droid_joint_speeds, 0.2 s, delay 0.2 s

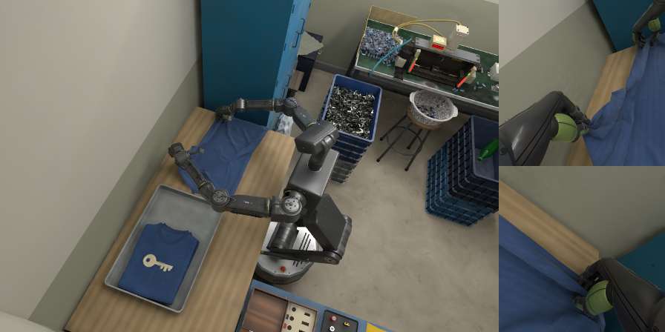R joints 72 44 -82 68 58 -45 34, 664 -316 823, 6 0 -100, 100 0 6, 15, tips 15 31 124, 21 62 125, 4 60 125, -13 60 122, -28 63 109. L joints 84 20 -84 49 96 -44 -17, 708 86 921, 13 -12 -98, -75 64 -18, 0, tips 14 -40 125, 22 -51 126, 3 -50 126, -13 -47 122, -28 -49 109. Torso joints 372. Base. Camera 50 928 2490, 16 -52 -84, -90 -42 9

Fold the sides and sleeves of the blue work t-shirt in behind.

[0.00, 0.00, 0.00, 0.01, 0.00, 0.00, 0.00, 0.97, 0.000, 0.008, 0.000, 0.000, -0.012, 0.000, 0.000, -0.015, 0.000, 0.000, -0.018, 0.001, 0.005, -0.021, 0.000, 0.00, 0.00, 0.00, 0.00, 0.00, 0.00, 0.00, 1.00, 0.000, 0.000, 0.000, 0.000, 0.000, 0.000, 0.000, 0.000, 0.000, 0.000, 0.000, 0.000, 0.000, 0.000, 0.000, 0.000, 0.000, 0.000, 0.00]
